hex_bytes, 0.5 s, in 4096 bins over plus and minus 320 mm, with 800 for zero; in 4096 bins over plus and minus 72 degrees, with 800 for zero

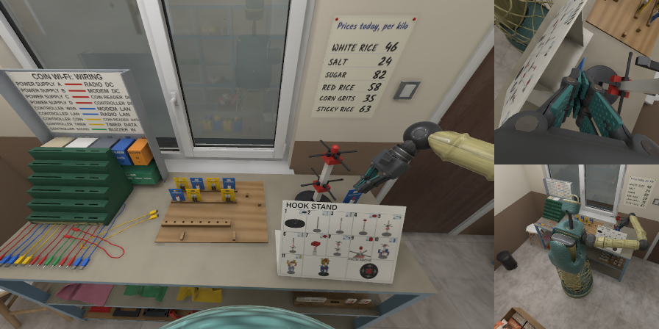R 419 483 460, -47 88 -8, -18 -1 98, 1. Base. Camera 771, 0 63 78, 100 0 0

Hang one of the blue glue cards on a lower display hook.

78D8279A48118077F1FFF800800800
